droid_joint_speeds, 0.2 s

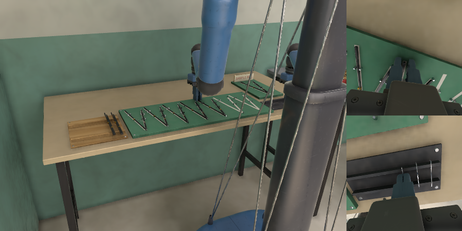R joints 26 -13 120 0 -107 -26, 323 -335 20, 0 0 -100, 0 -100 0, 0. L joints -19 12 91 0 -104 29, 486 74 17, 0 0 -100, 17 -99 0, 13. Torso joints 697. Base. Camera -701 674 547, 84 -33 -43, -37 -93 0

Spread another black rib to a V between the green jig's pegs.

[-0.16, 0.00, 0.16, 0.00, -0.17, 0.08, 1.00, 0.12, -0.03, 0.24, 0.00, -0.21, -0.12, 0.86, 0.000, 0.000, 0.000, 0.00]
